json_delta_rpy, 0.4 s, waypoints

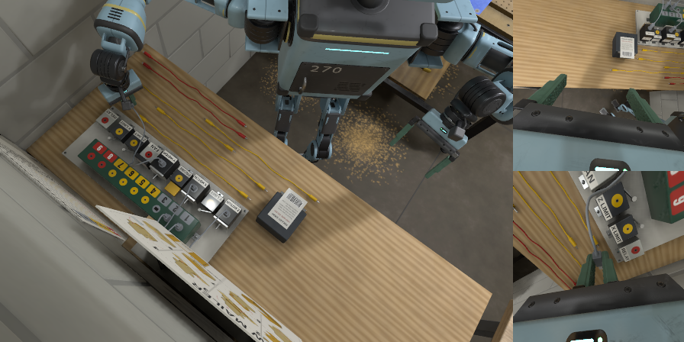R 169 -656 144, -3 -2 -100, 62 -79 -1, 14. L 384 153 331, 42 -42 -81, -72 -70 -1, 110. Base. Camera 725 -305 1140, -33 6 -94, -3 100 7

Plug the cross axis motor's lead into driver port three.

{"right": {"position": {"x": 110.4, "y": 35.5, "z": 90.7}, "rotation": {"roll": 15.2, "pitch": -18.7, "yaw": 3.3}, "grip": 0.00}, "left": {"position": {"x": -0.1, "y": 0.0, "z": -0.4}}, "base": {"forward": 0.1, "left": 0.1, "turn_left": 0.0}}
